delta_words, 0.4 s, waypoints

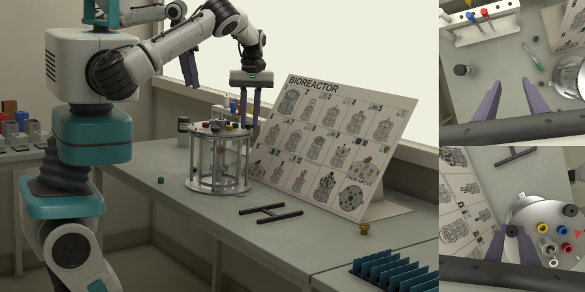R 107 401 1907, 0 100 0, -100 0 -10, 25. L -81 325 2198, 23 97 12, 47 0 -89, 47. Base. Camera 607, 1 24 97, 100 -4 0

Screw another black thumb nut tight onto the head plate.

R left 1 up 1 tipaway 0 open 14 L right 0 B500500500
